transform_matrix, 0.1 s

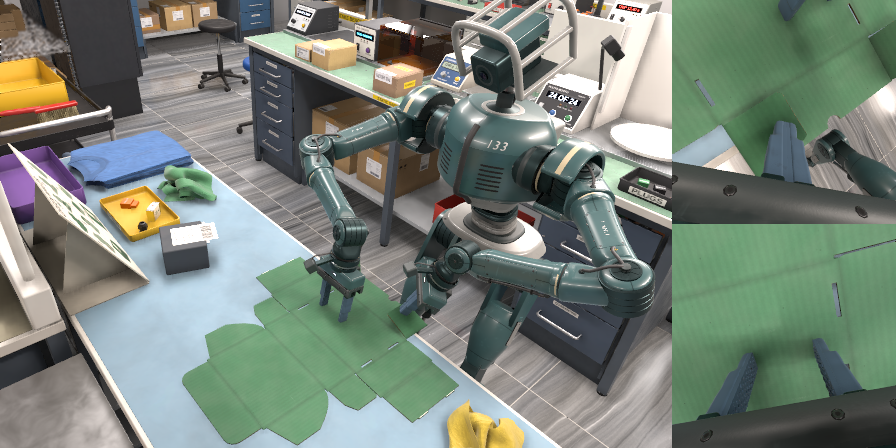R 503 -45 866, 18 0 -98, -1 -100 0, 59. L 386 78 888, 24 -42 -88, -70 -70 14, 0. Base. Camera 1119 633 1726, -56 -62 -56, -76 65 4
right matrix: 0.983 -0.008 0.183 0.503 -0.007 -1.000 -0.005 -0.045 0.183 0.004 -0.983 0.866; gripper: 0.059
left matrix: 0.670 -0.702 0.240 0.386 -0.580 -0.698 -0.420 0.078 0.462 0.142 -0.875 0.888; gripper: 0.000
base: 0.000 0.000 0.000

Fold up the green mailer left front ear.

right matrix: 0.984 -0.007 0.179 0.502 -0.005 -1.000 -0.012 -0.045 0.179 0.011 -0.984 0.858; gripper: 0.060
left matrix: 0.808 -0.525 0.266 0.385 -0.476 -0.849 -0.230 0.071 0.347 0.059 -0.936 0.910
